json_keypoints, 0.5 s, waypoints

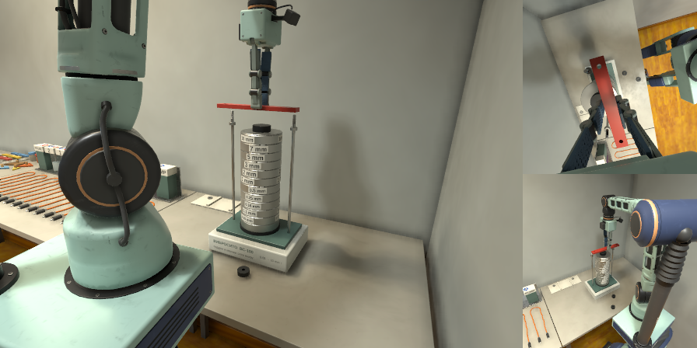R 424 -62 427, 0 1 -100, -99 10 0, 27. Base. Camera -240 -299 465, 90 31 -31, 33 -94 2
{"arm": {"points": [424.7, -62.6, 546.8, 447.9, -64.3, 426.7, 401.0, -59.3, 426.8]}, "base": [0.0, 0.0, 0.000]}

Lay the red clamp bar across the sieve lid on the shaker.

{"arm": {"points": [436.4, -63.1, 546.5, 453.7, -64.3, 426.5, 419.0, -60.6, 426.5]}, "base": [0.1, -0.1, 0.000]}
